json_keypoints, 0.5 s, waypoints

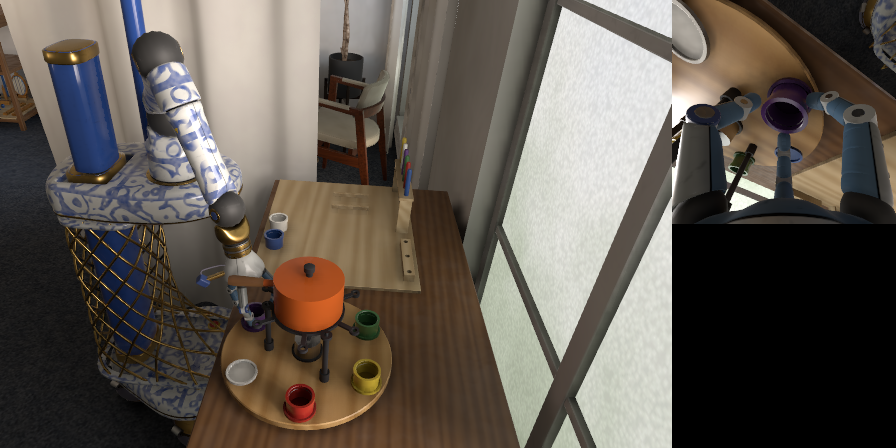R 355 -387 59, 22 -13 -97, 0 99 -13, 59, tips 0 -38 146, 32 18 147, -32 19 147. Base. Camera 556 -1214 840, -3 84 -54, 100 7 5
{"arm": {"points": [328.9, -371.4, 175.1, 355.1, -425.9, 64.2, 354.9, -347.7, 53.8], "thumb": [0.0, -37.7, 146.4], "index": [32.4, 18.1, 146.8], "middle": [-32.4, 18.7, 146.6]}, "base": [0.0, 0.0, 0.000]}

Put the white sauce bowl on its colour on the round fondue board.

{"arm": {"points": [326.5, -356.5, 202.0, 351.6, -417.3, 91.5, 350.9, -325.5, 79.6], "thumb": [0.0, -44.7, 146.4], "index": [38.5, 22.4, 146.8], "middle": [-38.0, 21.8, 146.6]}, "base": [0.0, 0.1, 0.000]}
